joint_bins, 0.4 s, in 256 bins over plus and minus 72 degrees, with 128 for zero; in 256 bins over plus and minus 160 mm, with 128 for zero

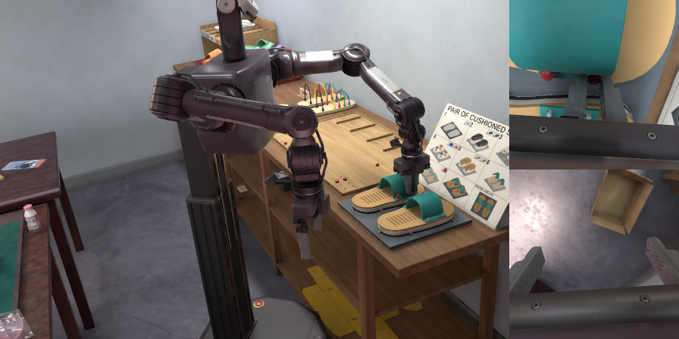R joints -5 118 -5 107 -72 23 110, 389 -476 265, 0 0 -100, 0 100 0, 110. L joints 90 24 -117 72 -64 8 89, 555 166 64, -1 0 -100, 77 64 -1, 13. Torso joints 781. Base. Camera 699 -1495 953, -35 84 -42, 94 33 -13

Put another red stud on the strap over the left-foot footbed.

128 128 128 128 128 128 128 255 128 128 128 128 128 128 129 56 128 128 128 128
